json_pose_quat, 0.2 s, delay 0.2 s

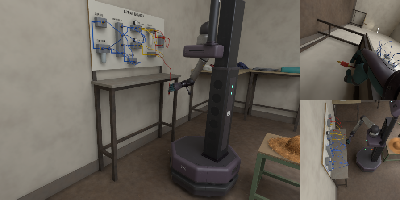R 480 -89 642, 85 36 -39, -37 93 5, 13, tips 18 27 106, 17 67 107, 7 43 75, -10 40 66, -22 39 60. Base. Camera -649 1198 996, 71 -66 -25, -68 -74 2
{"arm": {"position": [0.480, -0.089, 0.642], "rotation": [0.537, -0.146, 0.821, 0.124], "gripper": 0.013, "thumb": [0.018, 0.027, 0.106], "index": [0.017, 0.067, 0.107], "middle": [0.007, 0.043, 0.075], "ring": [-0.010, 0.040, 0.066], "little": [-0.022, 0.039, 0.060]}, "base": [0.000, 0.000, 0.000]}

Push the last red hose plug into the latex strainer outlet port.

{"arm": {"position": [0.481, -0.089, 0.642], "rotation": [0.537, -0.147, 0.822, 0.123], "gripper": 0.009, "thumb": [0.018, 0.030, 0.106], "index": [0.018, 0.062, 0.107], "middle": [0.006, 0.043, 0.074], "little": [-0.021, 0.039, 0.059]}}
